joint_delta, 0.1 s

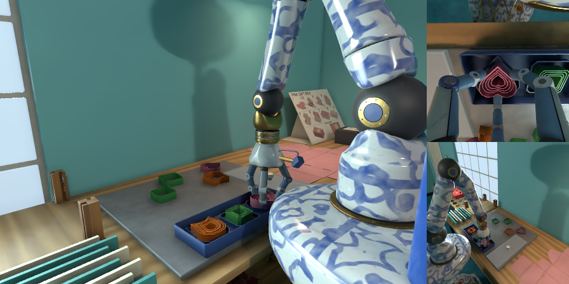R joints 4 20 2 144 -2 15 -64, 333 -12 45, 0 0 -100, 44 90 0, 49, tips 0 -32 146, 27 16 146, -29 16 146. Torso joints 515. Base. Camera -122 499 354, 78 -59 -23, -61 -79 -3

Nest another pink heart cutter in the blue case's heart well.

R499507499500499493501485t500506498i492496498m509495497
